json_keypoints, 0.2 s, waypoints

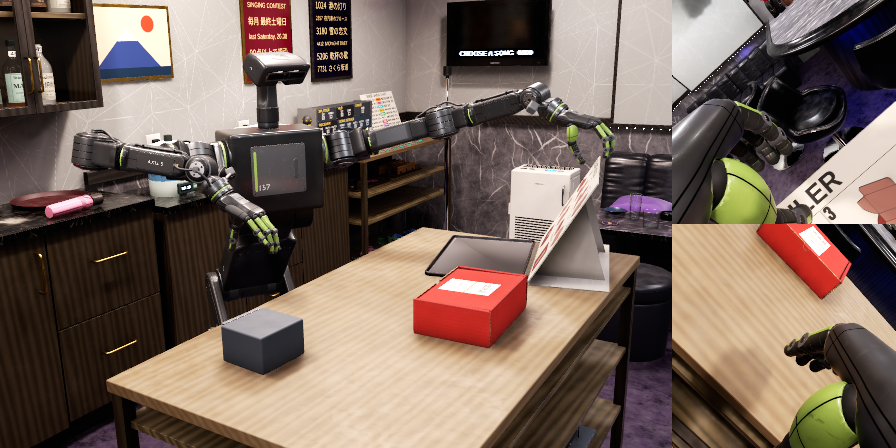R 417 -180 129, 6 5 -100, 70 71 8, 96, tips 15 -12 123, 21 106 124, 4 106 125, -13 106 122, -28 104 102. L 604 686 297, 28 19 -94, -80 -50 -34, 46, tips 15 -16 124, 21 -77 125, 4 -77 125, -13 -77 122, -27 -80 109. Base. Camera 1978 -638 592, -89 38 -25, 40 91 -3
{"right": {"points": [409.7, -186.6, 248.5, 376.9, -221.5, 124.1, 457.9, -139.1, 133.7], "thumb": [14.8, -12.3, 122.9], "index": [21.4, 106.0, 124.1], "middle": [3.9, 106.1, 125.5], "ring": [-12.5, 106.4, 121.7], "little": [-28.0, 104.4, 102.2]}, "left": {"points": [570.1, 663.8, 409.8, 577.7, 669.7, 285.7, 630.1, 702.9, 308.0], "thumb": [14.9, -16.3, 124.1], "index": [21.2, -77.2, 125.2], "middle": [4.0, -77.1, 125.0], "ring": [-13.0, -77.3, 122.1], "little": [-27.3, -80.1, 108.9]}, "base": [0.0, 0.0, 0.000]}

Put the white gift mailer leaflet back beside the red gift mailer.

{"right": {"points": [409.2, -187.9, 249.1, 375.7, -223.2, 125.1, 456.7, -140.7, 133.8], "thumb": [14.9, -12.3, 122.9], "index": [21.5, 105.0, 124.4], "middle": [3.9, 106.3, 125.4], "ring": [-12.5, 106.5, 121.6], "little": [-28.0, 104.0, 102.4]}, "left": {"points": [571.0, 667.7, 410.8, 578.7, 674.5, 286.9, 630.8, 707.5, 309.3], "thumb": [15.0, -16.3, 124.2], "index": [21.2, -77.3, 125.2], "middle": [4.1, -76.6, 125.8], "ring": [-12.9, -77.4, 122.1]}, "base": [0.0, -0.3, 0.000]}
